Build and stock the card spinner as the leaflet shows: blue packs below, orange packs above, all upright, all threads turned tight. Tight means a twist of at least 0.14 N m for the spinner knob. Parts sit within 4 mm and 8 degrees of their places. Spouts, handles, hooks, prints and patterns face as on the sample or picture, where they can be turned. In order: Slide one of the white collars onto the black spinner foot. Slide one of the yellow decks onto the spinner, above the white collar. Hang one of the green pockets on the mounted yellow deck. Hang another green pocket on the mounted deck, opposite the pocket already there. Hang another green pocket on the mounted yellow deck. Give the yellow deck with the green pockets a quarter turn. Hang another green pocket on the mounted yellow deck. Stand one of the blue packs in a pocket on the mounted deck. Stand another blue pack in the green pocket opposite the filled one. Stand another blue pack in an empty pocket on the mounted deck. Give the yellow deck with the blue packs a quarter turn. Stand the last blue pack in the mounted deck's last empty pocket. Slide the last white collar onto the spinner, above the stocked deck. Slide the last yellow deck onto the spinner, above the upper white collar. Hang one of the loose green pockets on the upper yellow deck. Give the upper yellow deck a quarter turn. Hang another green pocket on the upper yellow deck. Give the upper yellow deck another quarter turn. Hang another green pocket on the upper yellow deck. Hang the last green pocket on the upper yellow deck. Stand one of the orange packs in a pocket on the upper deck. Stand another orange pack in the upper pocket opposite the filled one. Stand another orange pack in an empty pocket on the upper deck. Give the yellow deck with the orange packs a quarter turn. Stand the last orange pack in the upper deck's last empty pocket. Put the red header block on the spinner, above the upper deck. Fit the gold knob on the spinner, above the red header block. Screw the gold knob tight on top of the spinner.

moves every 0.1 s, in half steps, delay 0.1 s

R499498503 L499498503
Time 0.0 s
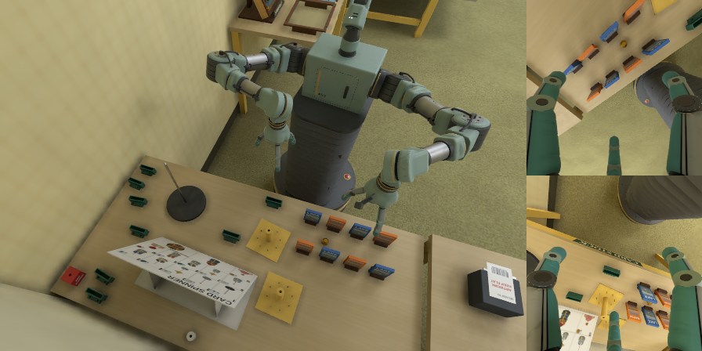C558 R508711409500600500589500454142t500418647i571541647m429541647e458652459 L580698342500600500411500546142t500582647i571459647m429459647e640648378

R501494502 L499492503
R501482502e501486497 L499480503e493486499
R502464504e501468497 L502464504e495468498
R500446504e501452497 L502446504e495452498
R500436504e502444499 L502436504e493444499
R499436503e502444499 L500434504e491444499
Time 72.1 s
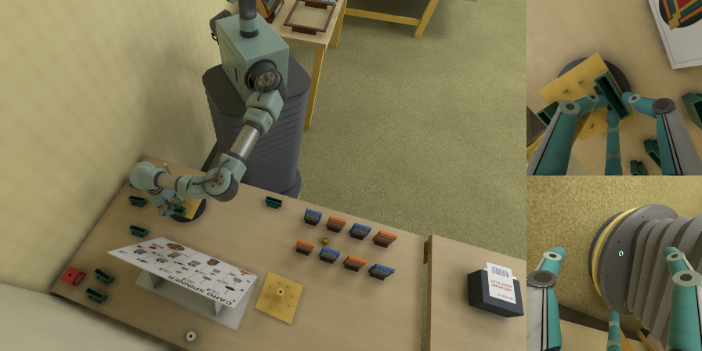C558 R472852566532587463498461408142t500418647i571541647m429541647e455731586 L404751369514599498466503406021t500522647i513489645m486489645e464683356

Lt500504500i504499500m496498500
Li504499500
hold
hold
L505498499501500505500
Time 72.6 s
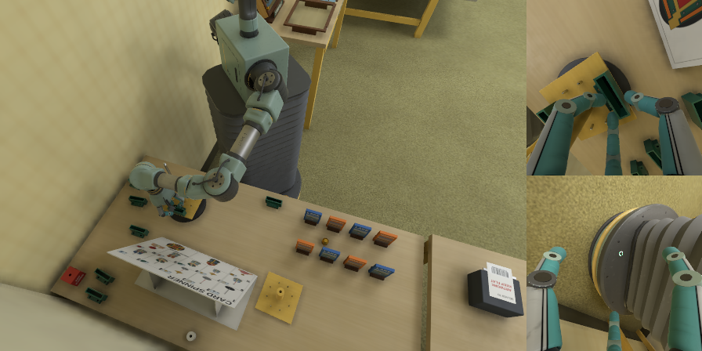C558 R472852566532587463498461408142t500418647i571541647m429541647e455731586 L404751370514599498466503406029t500526647i517487645m482487645e464683356

L512496496504498512500
L518496494506498518500i502499501m498500501
L520496494508498521500i504499501m497500501
L518496494506500518500t500501500
Li503500501m497500501
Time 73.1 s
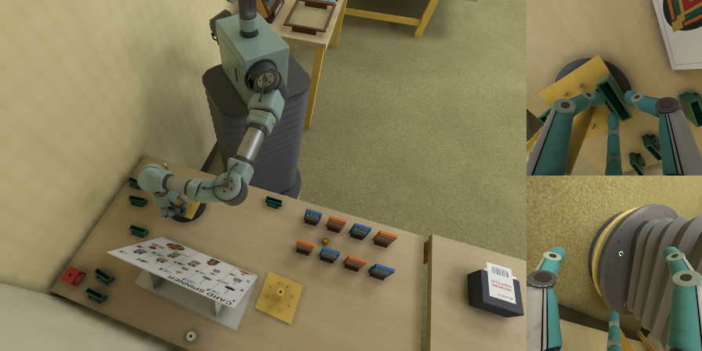C558 R472852566532587463498461408142t500418647i571541647m429541647e455731586 L406751369503600502466503406032t500526647i519487645m480487646e471684353

Li502500501
Li502500501
hold
hold
L502478501t500505500i505498500m495497500
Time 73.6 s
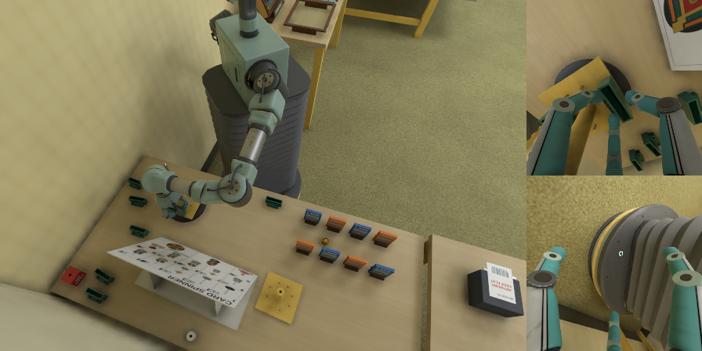C558 R472852566532587463498461408142t500418647i571541647m429541647e455731586 L407751368501600503466503406036t500526647i522487647m478487647e475685352

L499460502501506503500
L483454506500532504500
L467462513499564506500t500501500
L454470519496588507500
L450472521496596507500
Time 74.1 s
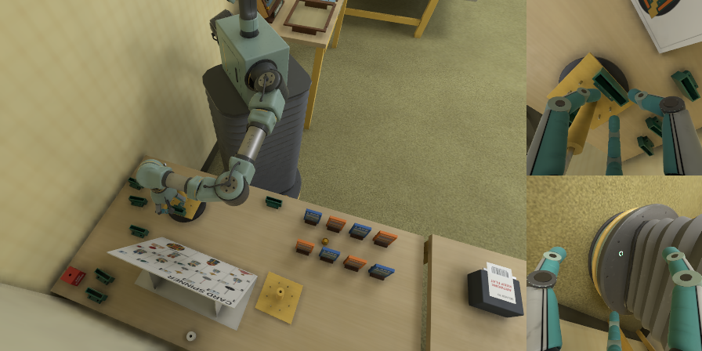C558 R472852566532587463498461408142t500418647i571541647m429541647e455731586 L402743370498600502438501422046t500531647i527485647m473484647e471679351

L450470526494596506500
L450468528494596506500
L453466535493596508500
L454468538493596508500
L453472544491596507500
